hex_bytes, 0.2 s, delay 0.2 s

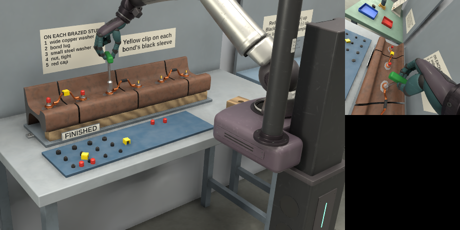R -209 498 1600, 0 100 1, -96 1 -29, 14, tips 15 33 124, 23 61 125, 6 62 125, -10 43 56, -22 42 51. Base. Camera 1539, 2 41 91, 100 -4 0

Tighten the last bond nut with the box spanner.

7EE7FA80F804808D08FFF8008008007FB8127FF800800800800800800800800800800800800
